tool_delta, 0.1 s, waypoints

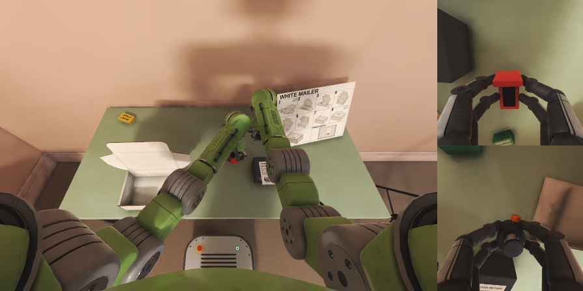R 211 722 532, 14 99 6, 90 -15 42, 24, tips 19 -19 146, 18 21 146, -18 24 146, -18 -24 146. L 68 736 406, 0 100 0, -100 0 -7, 32, tips 19 21 147, 18 -27 146, -18 -25 146, -18 23 146. Base. Head 0 57. Camera 816, 0 84 54, 100 0 0

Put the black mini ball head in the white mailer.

R499499497500500500486t499515495i500479492m500477492r500523492 L502500498500500498486t500483494i500524492m500524491r500478492 B500499500 E499498
